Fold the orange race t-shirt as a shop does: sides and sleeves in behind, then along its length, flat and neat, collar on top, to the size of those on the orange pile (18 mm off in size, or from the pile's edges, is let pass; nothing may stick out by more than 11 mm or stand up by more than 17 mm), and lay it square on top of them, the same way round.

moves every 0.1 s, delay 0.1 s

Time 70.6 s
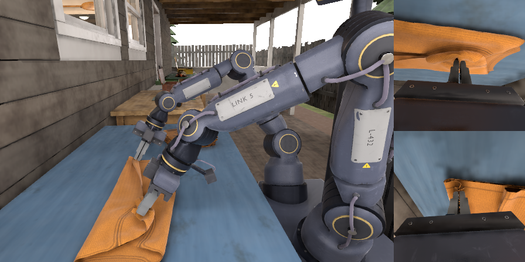C517 R442586452453587484588547500002e538506486 L464582368444583498503500400003e562498344

R497494500500500499500 L488484499
R496494499500500499500 L484480499
R494494499 L481479499
R494495499500500499500 L481479499500500501500
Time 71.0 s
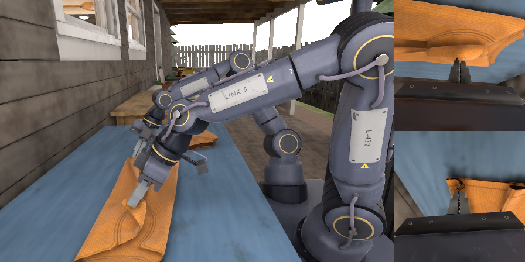C517 R440584452455588484589546499002e537507486 L457574367444583498503500400003e560498344

R494494500500500498500 L481478499
R495494500 L481478499
R494494500501500499500 L481479499500500501500
R494494499501500499500 L481479498
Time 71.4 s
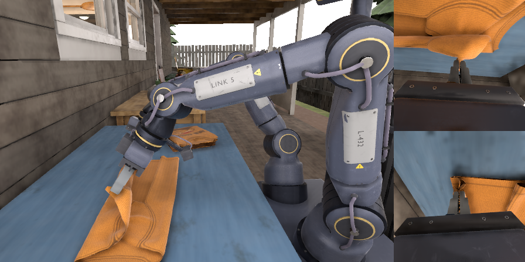C517 R438582452457589484590544499002e534508485 L450566367443582498503500400003e555499346

R494494499500500498500 L481479499
R495494499 L481479499499500501500
R494494500500500499500 L481479499
R494495499 L481479498
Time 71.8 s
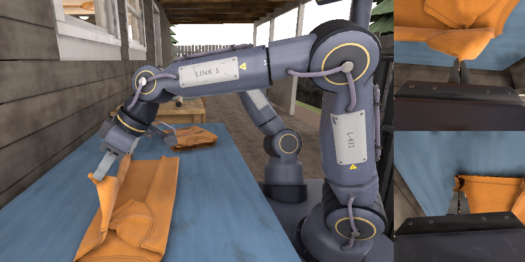C517 R435580452459590484591542499002e532510484 L442558367442582498503500400003e550501348

R493496499500499499500 L480485498
R492496499 L478493499
R492499500 L478504499500500501500
R493502500 L482511499
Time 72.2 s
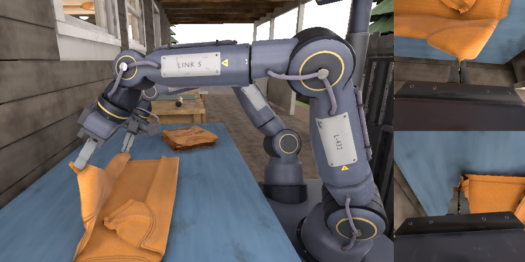C517 R432579451460590484592540500002e529512483 L433553367442582498503500400003e542504350

R498503500 L493511499
R502503500 L504509500500500502500
R505501500500501501500 L511507500
R506501500 L513507501
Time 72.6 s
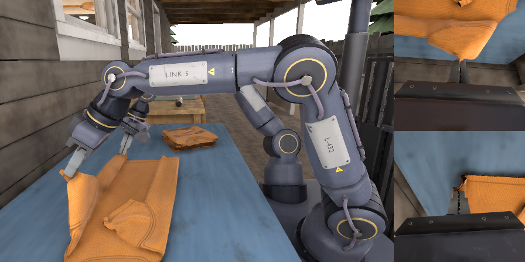C517 R431580451460590484591541500002e528512483 L430558367441580498503500400003e542504350

R506502500500500502500 L514510501500500501500
R506503501 L515513501
R507503501500500503500 L517515501500500502500
R507503501 L517514501
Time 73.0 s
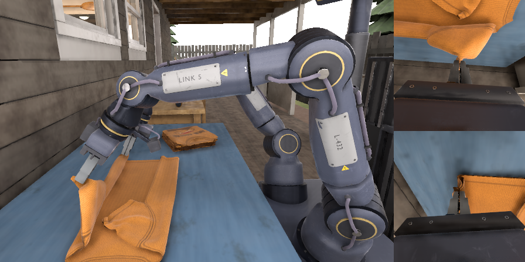C517 R433582451458589484590543499002e531510484 L437564367439579498503500400003e547502349

R507503501500500503500 L517515501500500502500
R506503501 L516515501
R507503500500500502500 L517515501500500501500
R507503501500500502500 L517514500500500501500
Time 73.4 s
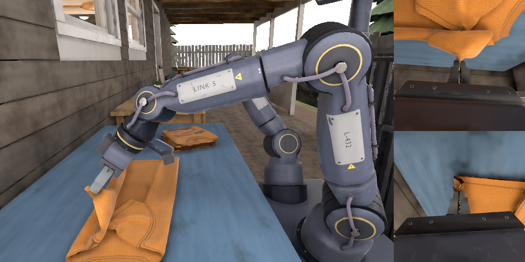C517 R435583452455588484589545499002e533509485 L442569367438578498503500400003e552500348

R507503501500500503500 L517514501500500502500
R506503501500500503500 L517515501
R507503500 L517515501500499501500
R507503500500500502500 L516515501500500501500
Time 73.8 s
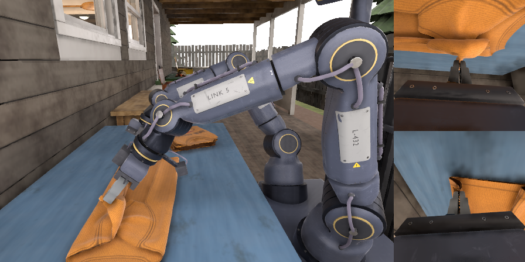C517 R438584452452586484587548499002e536508486 L449576367436577498503500400003e556499347

R507503501500501503500 L516515501500500502500
R507503501 L516514501500500502500
R506502500500500502500 L513510501
R504501500 L508505500
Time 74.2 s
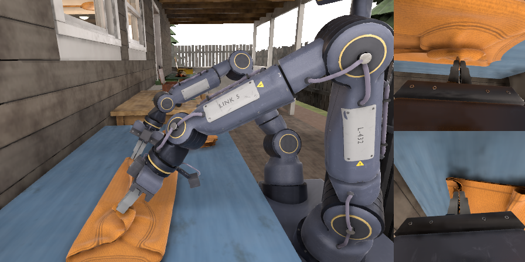C517 R440586452449585484586551499002e538506486 L456582368434575498503500400003e559498348

R503501500 L506503500500500501500
R503501500 L505502500
hold
hold
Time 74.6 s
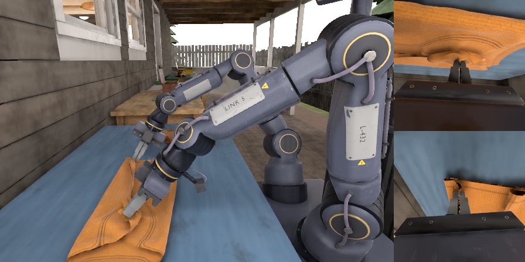C517 R441587452449584484586552499002e539506486 L457583368433575498503500400003e559497348

hold
R504500501 L503500500
R507500501 L505500500
R509499501500500501500 L507499500
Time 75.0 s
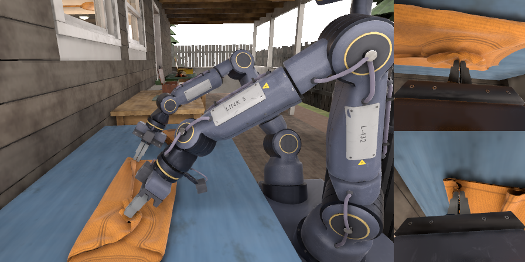C517 R443587452449585484586552499002e540506486 L458583368433575498503500400003e560497348

R509499501 L507499500
R509499501 L507500501
R507499500 L505500501
R505500500 L503500500
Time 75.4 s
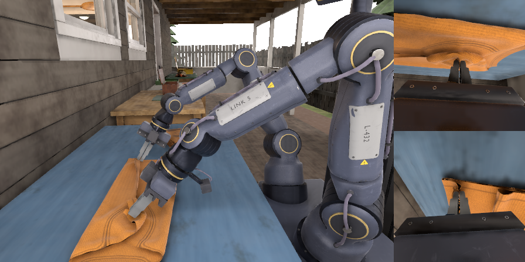C517 R446587452448584484585552499002e543504487 L460583368433575498503500400003e562497348

L502499499
hold
L501499500
hold
R502498500500500500515 L501499500500500500514
R503498500500500500509 L502499500500500500510
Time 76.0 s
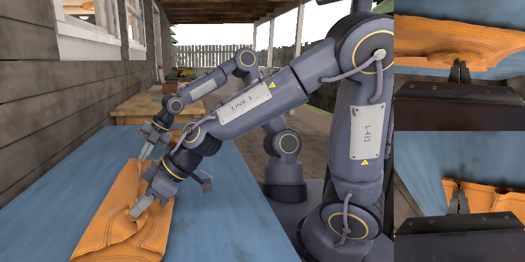C517 R446587452449584484585552499002e543504487 L461583368434575498503500400003e562497348

R503497500500500500516 L503498500500499500519
R504497500 L503498500
R504497500500500500523 L503498500500500500514
R505498500 L503498500
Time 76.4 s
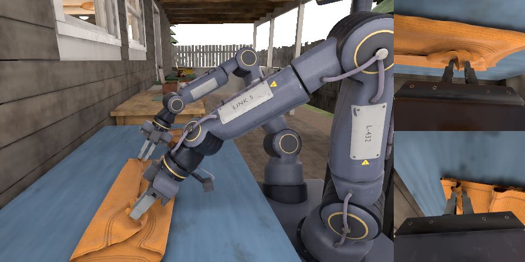C517 R448586453449584484586552499021e544504487 L462583368434575498503500400031e563497347

R504498500500500500519 L503498500500500500509
R504497500 L504498501
R504497500
hold
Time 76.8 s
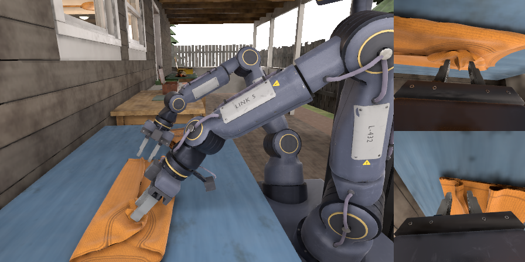C517 R449585452449584484586552499032e546503487 L462582368434575498503500400040e564497347

R504497501501500499500 L503498499500500499500
R506496501502500497500 L507496500500500496500
R509493501503500494500 L512492500500500492500
R512492501503500492500 L515489501501500489500
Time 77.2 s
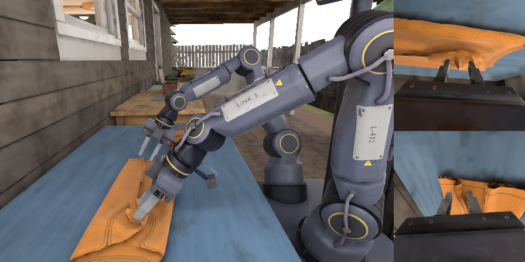C517 R451584453452587486588548500032e547503487 L465581368438578498503500400040e565497345

R514489502504500490500 L516486501501500487500
R514486502505501489500 L516483501501500485500
R514484502505501488500 L515480501501500484500
R513483502505500488500 L514478501501500484500
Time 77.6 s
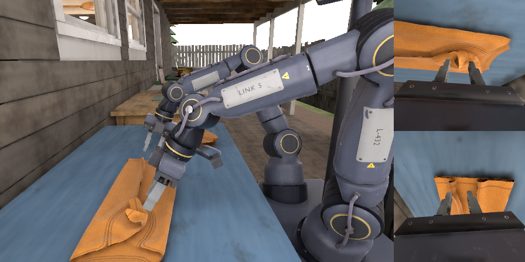C517 R457578454468594492595532502032e547502486 L472573368457590499504500400040e567497342

R512482502505500489500 L512477501501500485500
R511481502505500490500 L509476501501500486500
R509482503504500491500 L507476501500500487500
R507484502503500492500 L505479500500500489500
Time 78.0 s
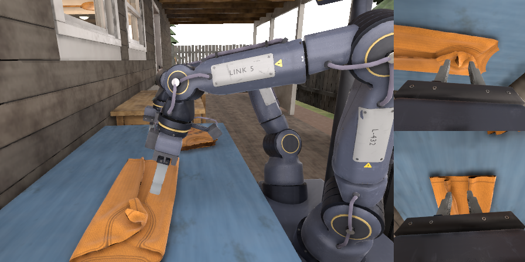C517 R461571455482598498598518503032e545503484 L475564368476597499503500400040e564497344

R505489502502501494500 L504485500500500492500
hold
R502498500
hold
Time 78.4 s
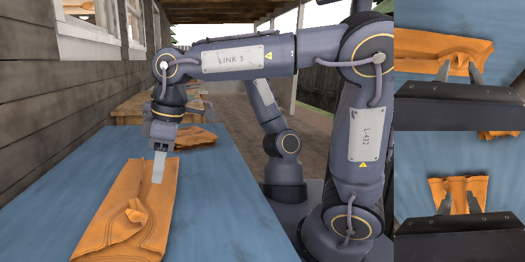C517 R462569455485599499599515503032e543503483 L476561368480598499503500400040e562497345

hold
hold
R493500500 L492501501
R486501500500499499500 L483503501500500499500
R480504499501500498500 L476506501500500497500
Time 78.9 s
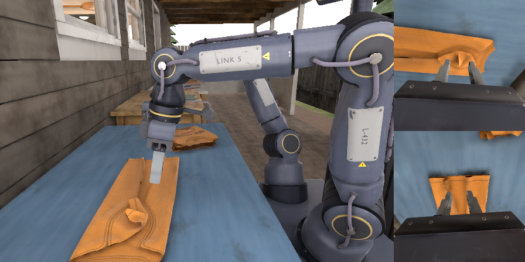C517 R459569455486599499599514503032e541504482 L472562368481598499503500400040e558498347

R478505499501500497500 L473507501500500497497
R476506498500500498500 L471509501501500497500
R475508499500500498497 L470511502501500497500
R476510499500500497500 L472514502500500496500
